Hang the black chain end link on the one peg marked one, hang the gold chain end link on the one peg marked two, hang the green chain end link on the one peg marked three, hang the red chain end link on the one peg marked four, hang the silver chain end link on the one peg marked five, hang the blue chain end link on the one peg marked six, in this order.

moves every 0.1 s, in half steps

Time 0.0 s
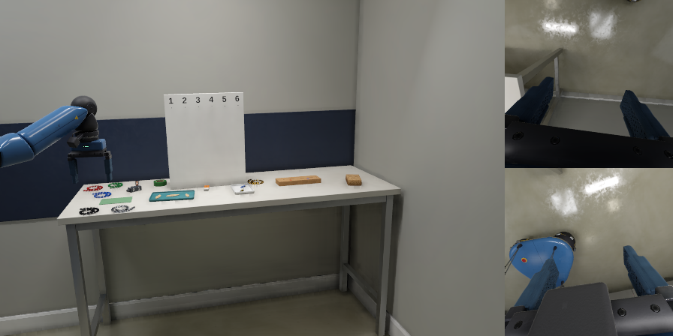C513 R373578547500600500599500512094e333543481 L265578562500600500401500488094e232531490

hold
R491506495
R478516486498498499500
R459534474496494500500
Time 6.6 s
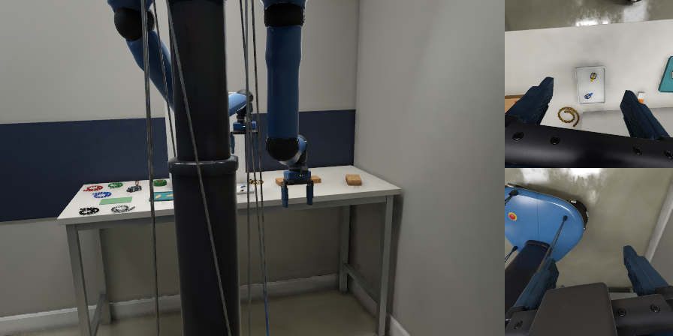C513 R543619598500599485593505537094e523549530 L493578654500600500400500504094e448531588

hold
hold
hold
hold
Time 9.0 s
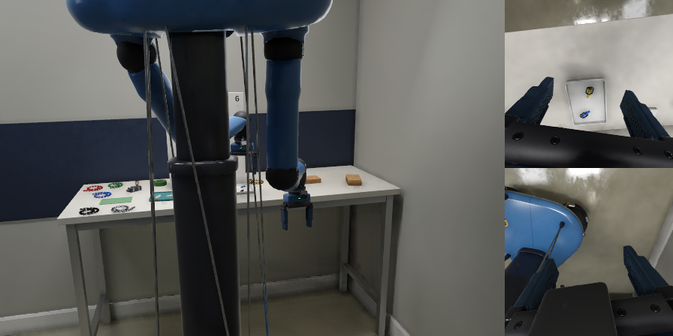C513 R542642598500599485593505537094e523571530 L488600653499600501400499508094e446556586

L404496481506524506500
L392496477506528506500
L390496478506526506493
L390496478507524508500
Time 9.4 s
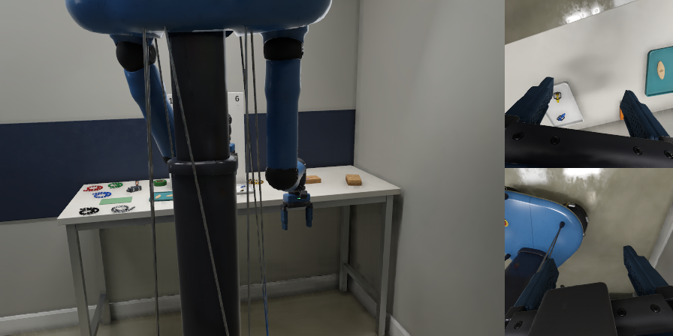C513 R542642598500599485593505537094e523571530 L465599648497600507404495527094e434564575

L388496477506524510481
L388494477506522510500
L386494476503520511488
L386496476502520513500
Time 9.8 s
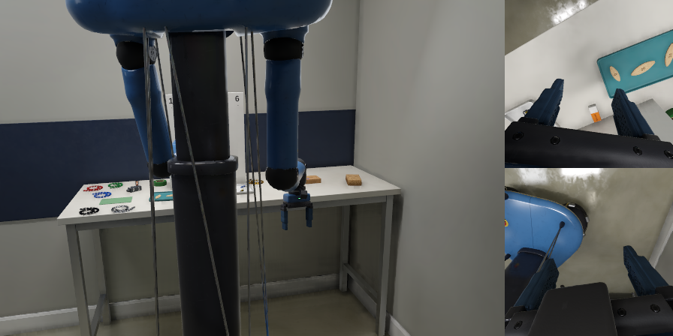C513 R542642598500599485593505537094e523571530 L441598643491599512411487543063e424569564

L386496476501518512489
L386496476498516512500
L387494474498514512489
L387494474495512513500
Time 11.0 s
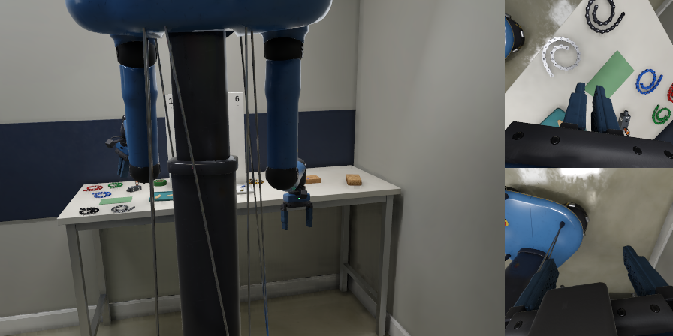C513 R542642598500599485593505537094e523571530 L365594625471596504433476570014e412570556

L388510477484518505500
L392526477482524500500
L401544477483530493500
L421564483485534485500
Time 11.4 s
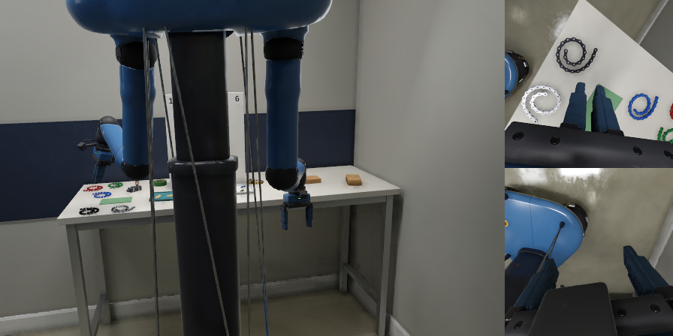C513 R542642598500599485593505537094e523571530 L342600620472596497446487583014e404569561

L441576487487536477500
L465566493492528480500
L483548498497518485500
L496524500
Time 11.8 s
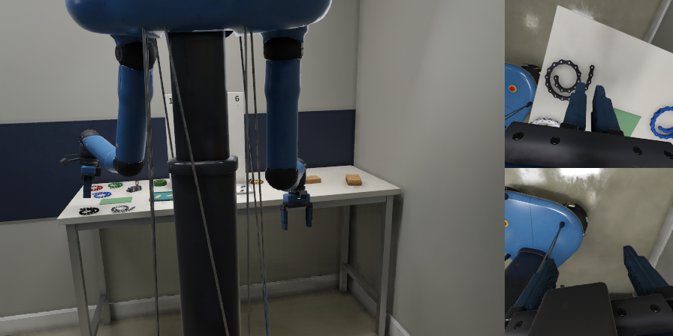C513 R542642598500599485593505537094e523571530 L334613618485599495463499593014e397566564

L500506500501502498500
hold
hold
L484514496500498500500
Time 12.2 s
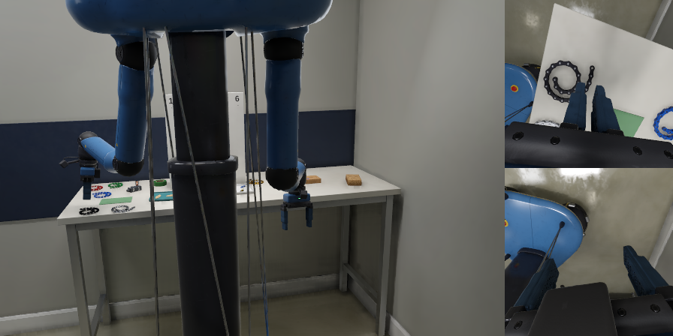C513 R542642598500599485593505537094e523571530 L334614618487599495465500594014e397566564

L470528493500496500500
L472532492500496500500
L480532494
L490526497500498500500
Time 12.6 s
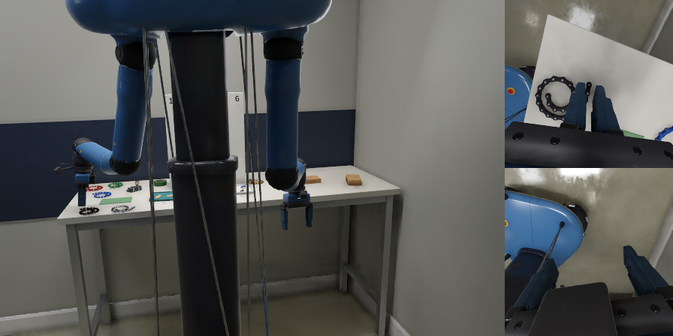C513 R542642598500599485593505537094e523571530 L328621616488599495463500593014e394565565

L498518499
L500514500
L500510500
hold
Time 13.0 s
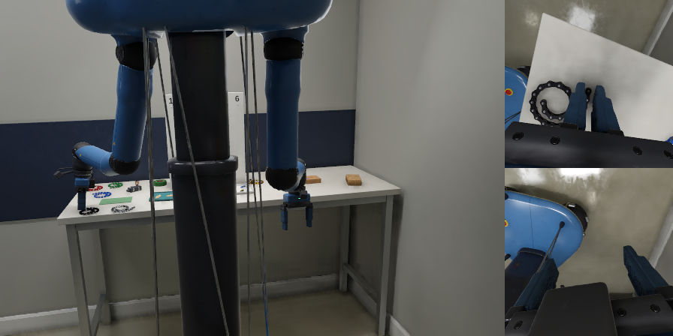C513 R542642598500599485593505537094e523571530 L328625616488599495462500593014e394565565

L500502500
L500500500500500500487
hold
hold
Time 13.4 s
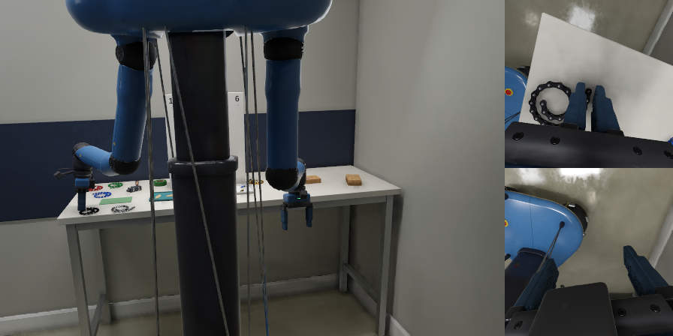C513 R542642598500599485593505537094e523571530 L328625616488599495462500593014e394565565

hold
hold
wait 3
L500498500
L500494500
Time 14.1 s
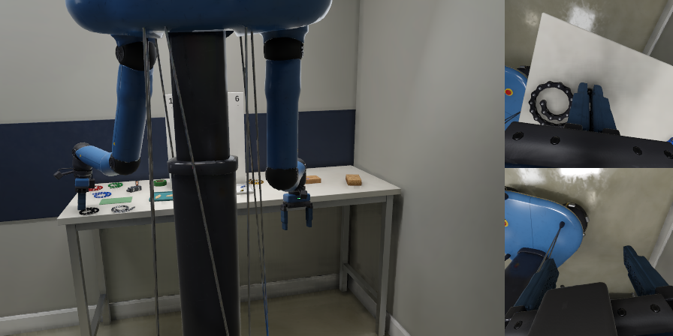C513 R542642598500599485593505537094e523571530 L328625616488599495462500593008e394565565

L498484499499500502500
L496470498499502506500
L491446495501504519500
L484422492504508531500
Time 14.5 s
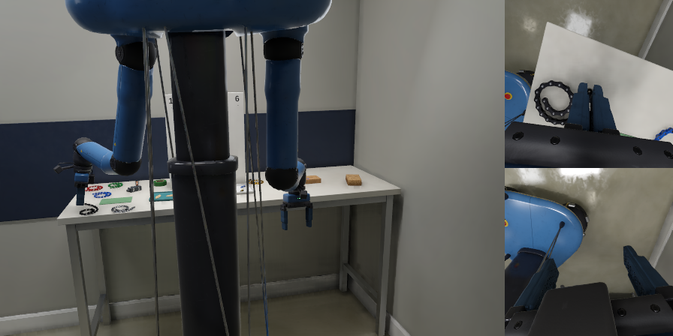C513 R542642598500599485593505537094e523571530 L326618616480598495464497593008e396566564

L479402489506510540500
L477390488505510546500
L474386489506510548500
L472384489505510550500
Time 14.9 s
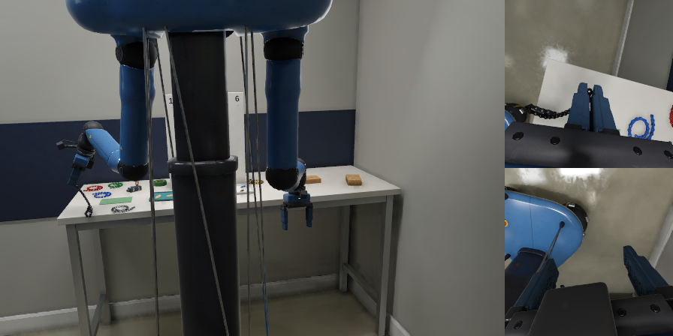C513 R542642598500599485593505537094e523571530 L321594614449586503475482595008e404569558

L472380489506510553500
L473378490505512555500
L481376492501514557500
L494374499500516559500
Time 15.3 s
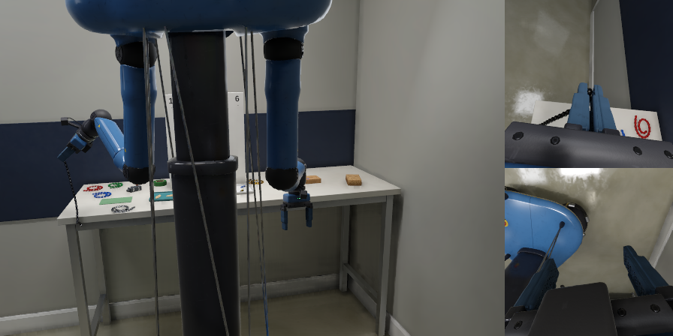C513 R542642598500599485593505537094e523571530 L316568611420559511493473596008e410571552

L512376507498520560500
L532382512493524560500
L555398525490530558500
L573414537488534552500
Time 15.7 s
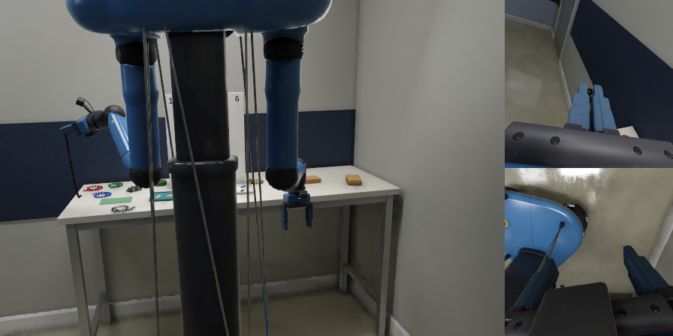C513 R542642598500599485593505537094e523571530 L323543614406521526521480596008e418571543

L589434545485536544500
L600452551485538537500
L605468554487538529500
L608480553489538526500
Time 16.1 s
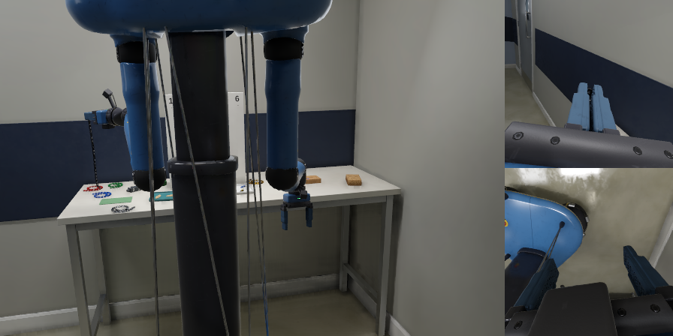C513 R542642598500599485593505537094e523571530 L344531625413500550550500587008e423571531

L609488551490540519500
L611494550490540515500
L613498551493540512500
L614500554495540509500
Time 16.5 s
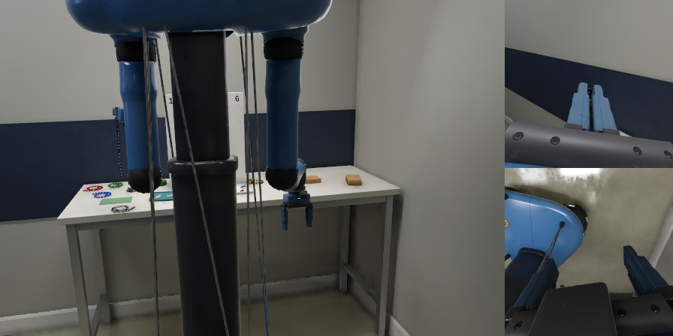C513 R542642598500599485593505537094e523571530 L366529634429494570569512572008e421569523

L613500556496540503500
L611502559496540498500
L606500565498540495500
L598498570501538489500
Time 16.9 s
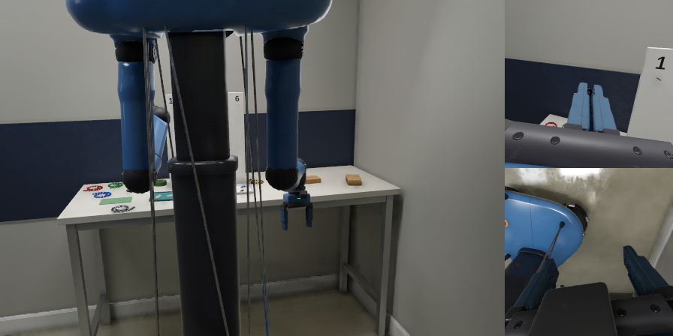C513 R542642598500599485593505537094e523571530 L390529647451495587586514549008e417570526

L587498571502532488500
L571498567500528487500
L555500559499522488500
L542500549498516490500
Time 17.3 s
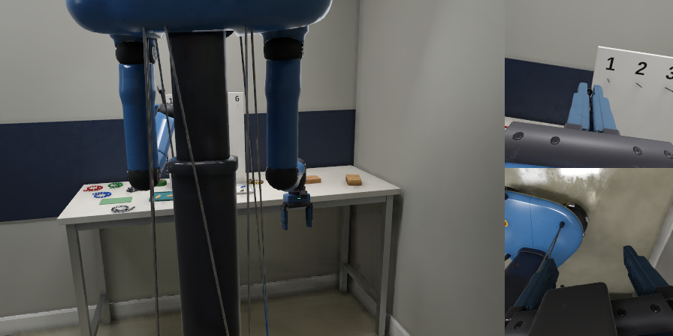C513 R542642598500599485593505537094e523571530 L408529663473498596596504527008e417571538

L529500536498512490500
L516500522499508493500
L506500510499504497500
L504500502
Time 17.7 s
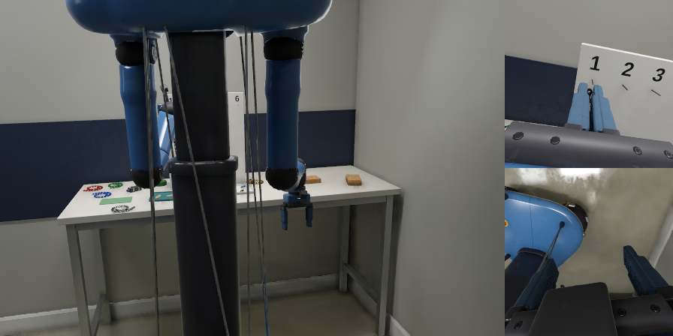C513 R542642598500599485593505537094e523571530 L412529668479500598598500521008e418571544

hold
hold
hold
B502498501
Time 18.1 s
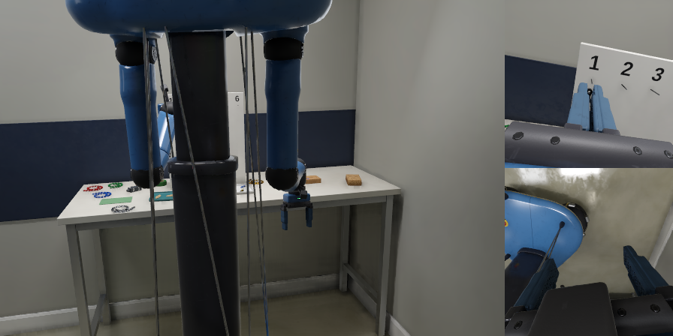C513 R542642598500599485593505537094e523571530 L413529668479500598598500521008e418571543

B506495503
B508493504
hold
hold
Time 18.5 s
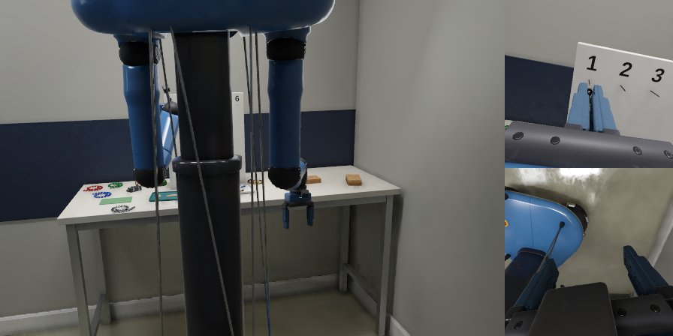C513 R544642601500599485593505537094e525571532 L414529671478500598598500522008e420571545

hold
hold
R499498497
L501500503
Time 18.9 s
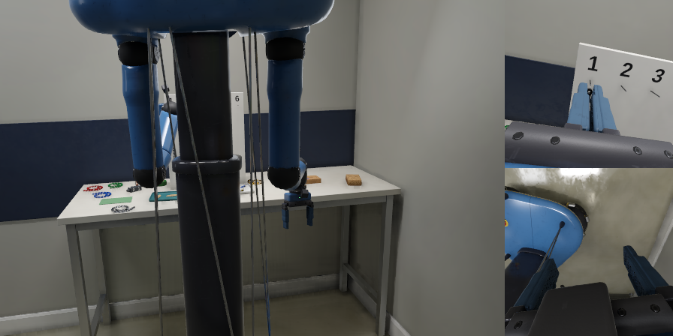C513 R544642600501599485593505537094e525571532 L413529669478500598598500522008e420571545

hold
hold
hold
hold
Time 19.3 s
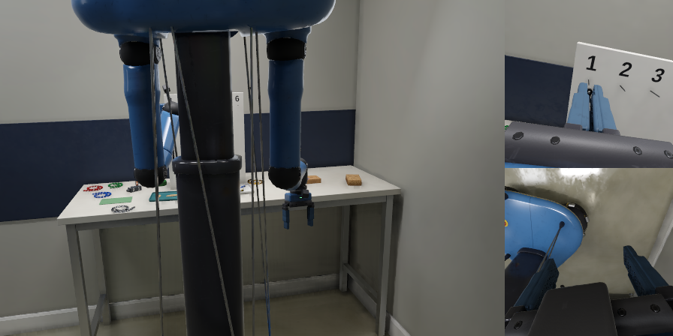C513 R544642600500599485593505537094e525571532 L414529670478500598598500522008e420571545

hold
hold
hold
hold
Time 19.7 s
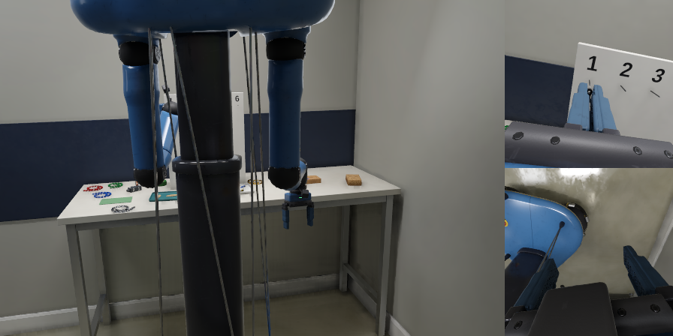C513 R544642600500599485593505537094e525571532 L413529670478500598598500522008e420571545

hold
hold
hold
hold
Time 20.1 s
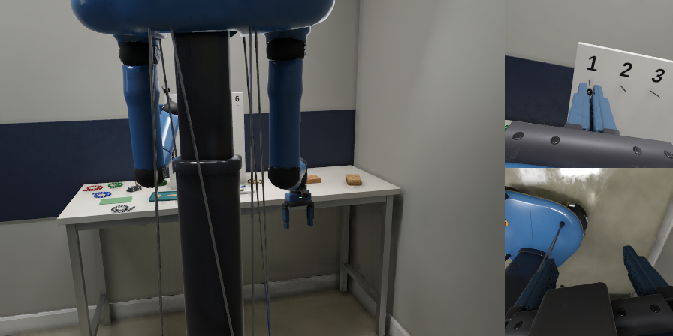C513 R544642600500599485593505537094e525571532 L413529670478500598598500522008e420571545

hold
hold
hold
hold
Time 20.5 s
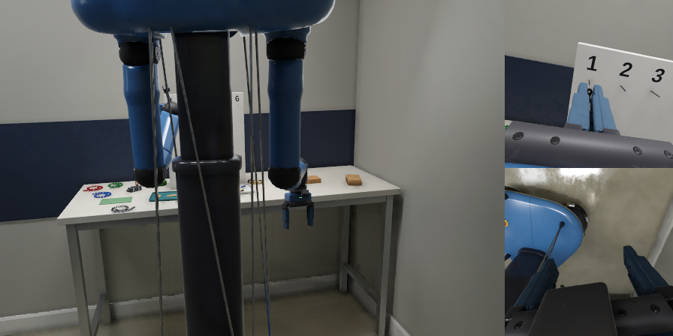C513 R544642600500599485593505537094e525571532 L413529670478500598598500522008e420571545

hold
hold
hold
hold
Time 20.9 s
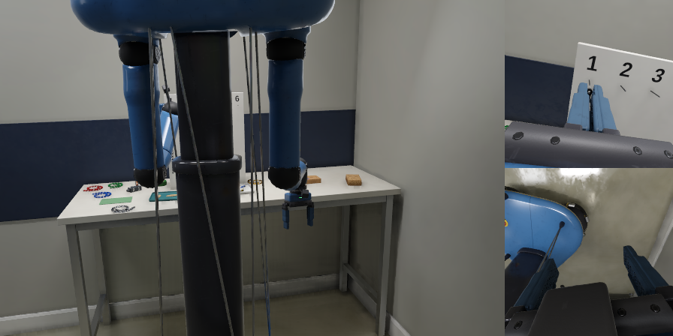C513 R544642600500599485593505537094e525571532 L413529670478500598598500522008e420571545

hold
hold
L503498495498502492500
L505498491495506484500
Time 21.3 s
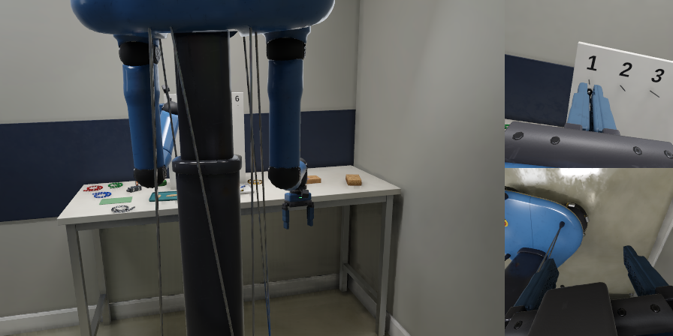C513 R544642600500599485593505537094e525571532 L413529670479501598598499521008e420571545

L501498498499502497500
L497498505504496514500
L497500505503496511500
hold
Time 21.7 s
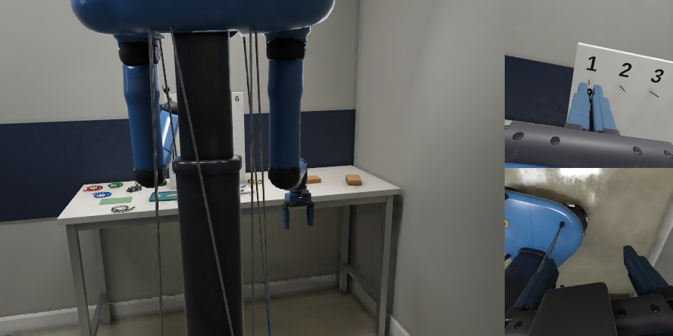C513 R544642600500599485593505537094e525571532 L413529670478500598598500522008e420571545

hold
hold
hold
hold
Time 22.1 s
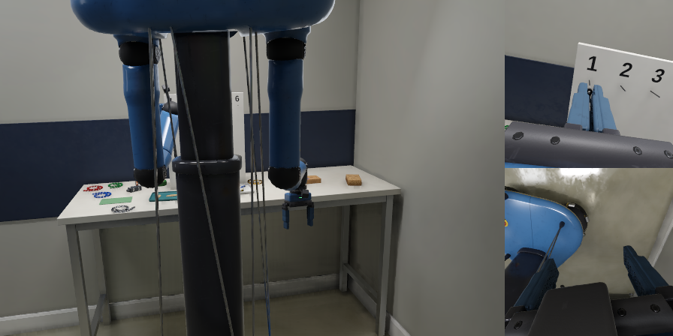C513 R544642600500599485593505537094e525571532 L413529670478500598598500522008e420571545

hold
hold
hold
hold
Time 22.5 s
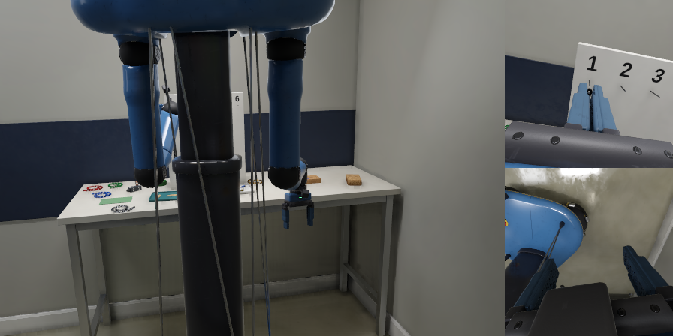C513 R544642600500599485593505537094e525571532 L413529670478500598598500522008e420571545

hold
hold
L500500509
L498502517
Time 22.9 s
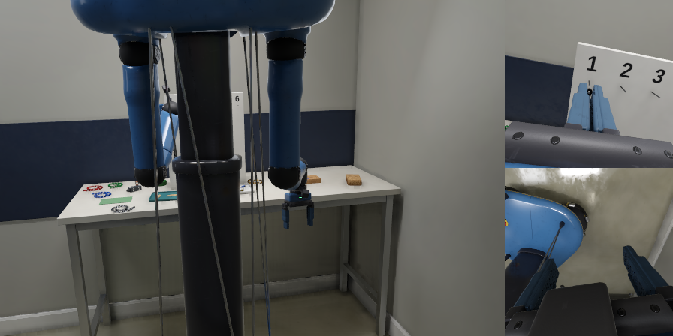C513 R544642600500599485593505537094e525571532 L413529671478500598598500522008e420571546

L497502519
L497502519
L498502517
L498502512
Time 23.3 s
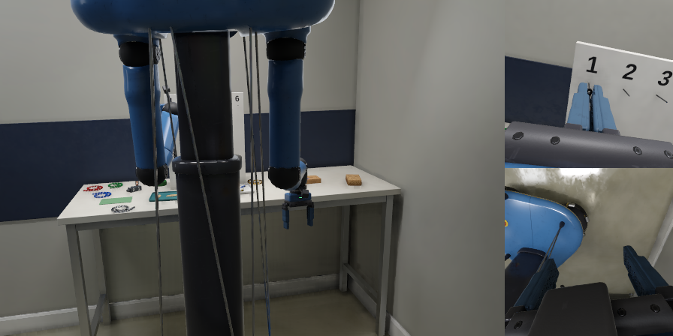C513 R544642600500599485593505537094e525571532 L413530675478500598598500522008e420571550

L498500508
L499498506
L499500506
L499500506
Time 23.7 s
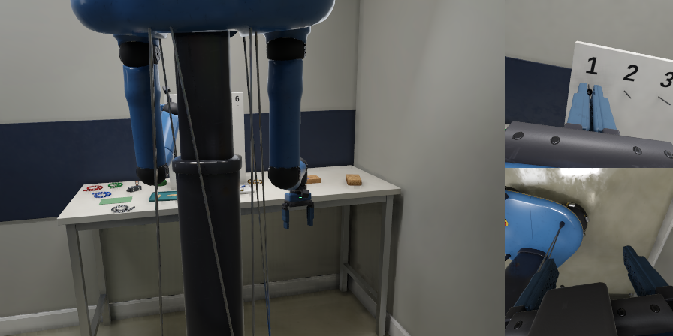C513 R544642600500599485593505537094e525571532 L412530677478500598598500522008e420571551

L497500505
L497502505
L499502506
L498500508
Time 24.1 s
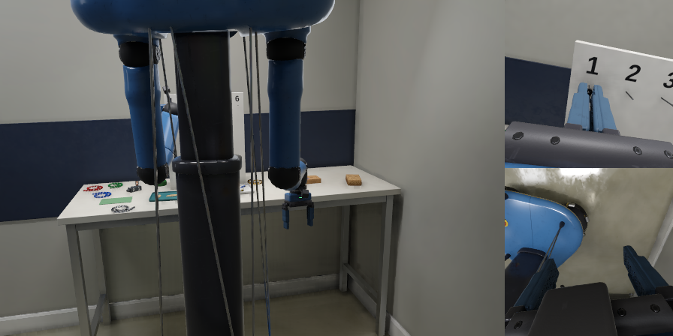C513 R544642600500599485593505537094e525571532 L412531678478500598598500522008e420571552

L497500510
L499500511
L499500511
L497500510
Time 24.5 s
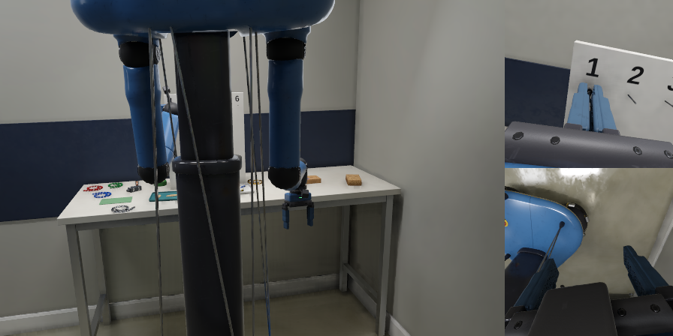C513 R544642600500599485593505537094e525571532 L411531681478500598598500522008e420571554

L499500506
L500500504
hold
hold
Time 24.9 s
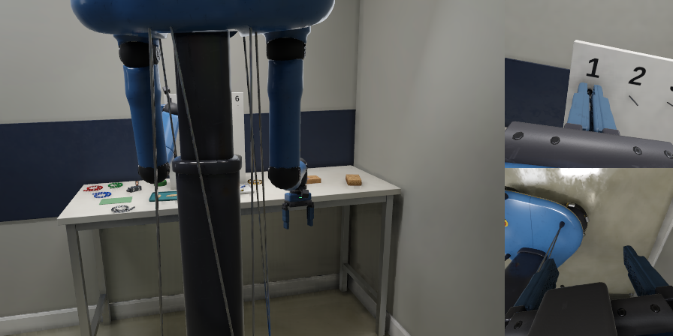C513 R544642600500599485593505537094e525571532 L411531682478500598598500522008e420571555

hold
hold
hold
hold
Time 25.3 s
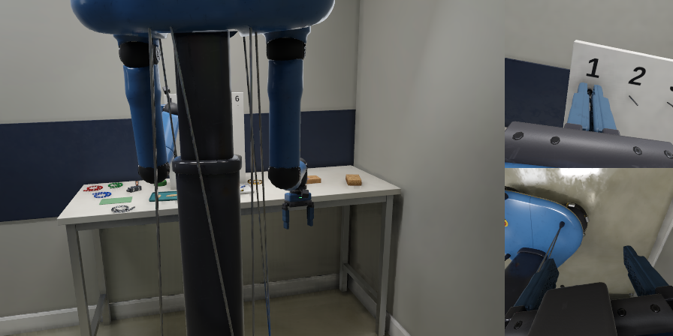C513 R544642600500599485593505537094e525571532 L411531682478500598598500522008e420571555

hold
hold
hold
L501498498500500500514
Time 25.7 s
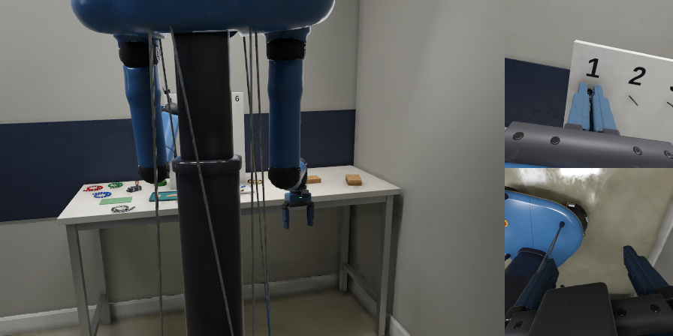C513 R544642600500599485593505537094e525571532 L411531682478500598598500522008e420571555

L501498498500500500512
L500500500
hold
hold
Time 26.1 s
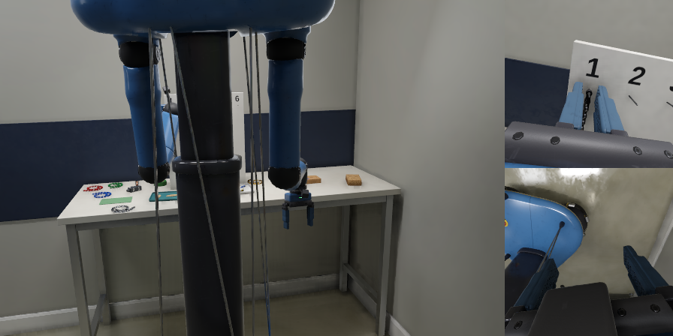C513 R544642600500599485593505537094e525571532 L411531682478500598598500522020e420571555

L500498496
L501498489
L504496480
L508496468
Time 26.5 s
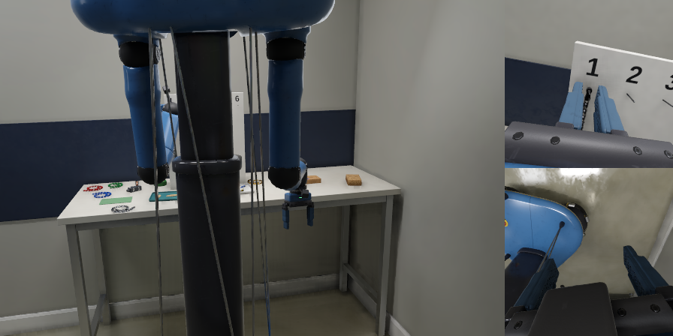C513 R544642600500599485593505537094e525571532 L412530678478500598598500522020e420571553

L507498456499500488500
L506502446502498471500
L504512446501496446500
L501522451500494423500
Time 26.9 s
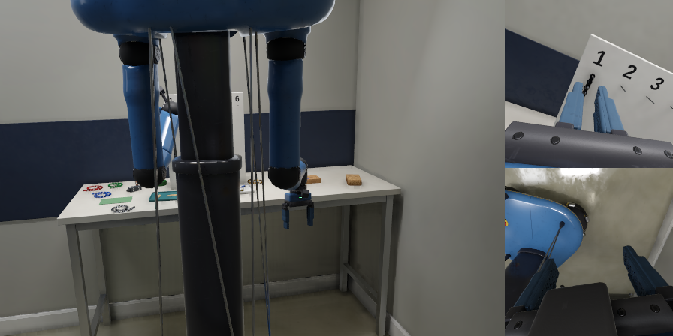C513 R544642600500599485593505537094e525571532 L413532667478507597592470523020e420571544

L495532454499490411500
L492540460498486410497
L489546465495480411500
L486548467493476415500
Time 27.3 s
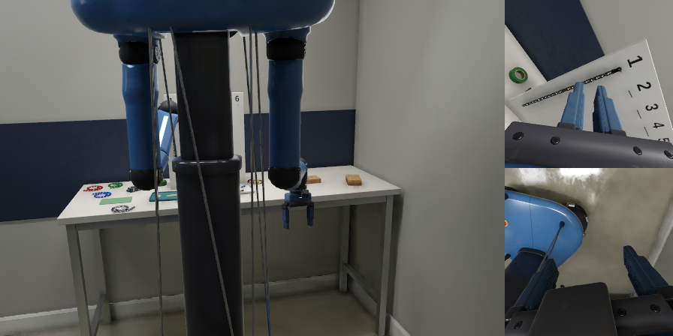C513 R544642600500599485593505537094e525571532 L411541658476525594549420534017e419571537

L484552471492470417500
L482556475492466417500
L482558479493462419500
L479558480493456424496
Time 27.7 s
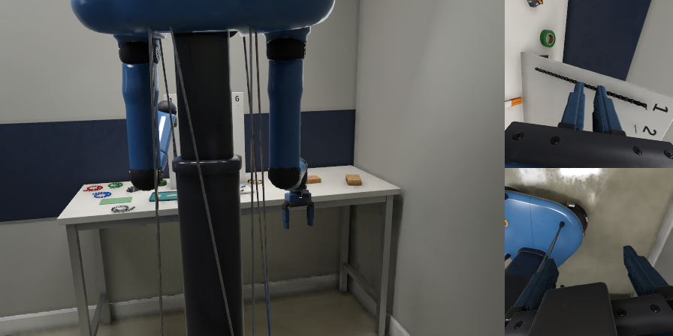C513 R544642600500599485593505537094e525571532 L407554653474545585483411542013e419571536

L478558482494452426500
L478558482493448428500
L478560482494444431500
L480560483494442434500
